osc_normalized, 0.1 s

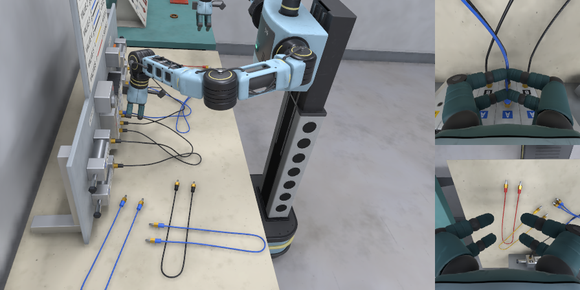R 284 -374 192, 0 0 -100, 1 100 0, 35, tips 19 -26 110, 19 26 110, -19 26 110, -19 -26 110. L 565 132 82, 16 0 -99, 1 100 1, 0, tips 19 5 109, 19 -7 109, -19 -5 108, -19 4 108. Base. Camera 484 1153 842, -17 -74 -65, -99 13 11

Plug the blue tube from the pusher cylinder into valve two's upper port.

[0.000, 0.000, 0.000, 0.000, 0.000, 0.000, 0.36, 0.000, 0.000, 0.000, 0.000, 0.000, 0.000, 0.000, 0.000, 0.000, 0.000, 0.000, 0.000, -0.017, 0.001, 0.001, 0.000, 0.000, 0.000, 1.00, 0.000, 0.000, 0.000, 0.000, 0.000, 0.000, 0.000, 0.000, 0.000, 0.000, 0.000, 0.000, 0.000, 0.000, 0.000]
